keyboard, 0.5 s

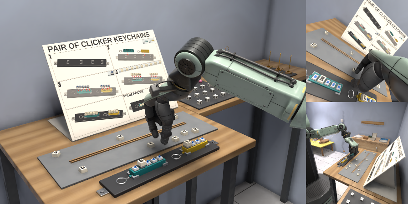R 17 420 799, 3 100 -2, -51 4 86, 11, tips 20 35 149, 21 77 150, 8 53 90, -13 49 80. Base. Camera 486, 0 38 93, 100 0 0

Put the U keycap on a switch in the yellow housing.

> d92 f14 w109 i1 e6 j1 x1
